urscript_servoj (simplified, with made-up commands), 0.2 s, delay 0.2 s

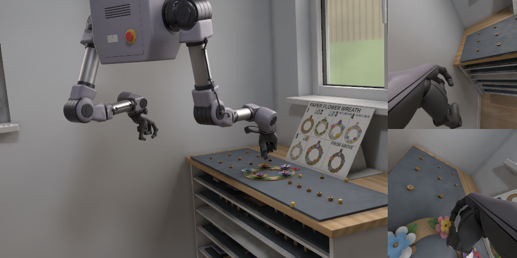R joints 6 -1 81 19 -56 -36, 495 -209 54, 0 0 -100, 87 48 0, 1, tips 14 34 108, 22 55 110, 5 45 63, -12 43 56, -28 40 51. L joints -31 1 125 -6 -57 11, 306 290 149, 0 0 -100, -99 -15 0, 23, tips 15 -20 108, 23 -73 109, 5 -43 74, -11 -40 66, -27 -37 59. Torso joints 654. Base. Camera -1202 -1167 519, 78 61 -16, 61 -79 -7
right: servoj([0.1022, -0.0225, 1.4173, 0.3339, -0.9706, -0.6220])
right: rq_move(251)
right: set_thumb([0.014, 0.034, 0.108])
right: set_index([0.022, 0.055, 0.110])
right: set_middle([0.005, 0.045, 0.063])
right: set_ring([-0.012, 0.043, 0.056])
right: set_little([-0.028, 0.040, 0.051])
left: servoj([-0.5377, 0.0210, 2.1764, -0.0961, -1.0025, 0.1866])
left: rq_move(193)
left: set_thumb([0.015, -0.020, 0.108])
left: set_index([0.023, -0.073, 0.109])
left: set_middle([0.005, -0.043, 0.074])
left: set_ring([-0.011, -0.040, 0.066])
left: set_little([-0.027, -0.037, 0.059])
set_torso([0.654])
set_base([0.000, 0.000, 0.0000])

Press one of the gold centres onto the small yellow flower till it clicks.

right: servoj([0.1299, -0.0300, 1.3518, 0.3320, -0.9293, -0.6352])
right: rq_move(255)
right: set_thumb([0.018, 0.046, 0.103])
right: set_index([0.021, 0.044, 0.102])
right: set_little([-0.028, 0.040, 0.050])
left: servoj([-0.5372, 0.0230, 2.1767, -0.0932, -1.0037, 0.1875])
left: set_ring([-0.011, -0.040, 0.065])
set_base([0.000, 0.000, -0.0003])
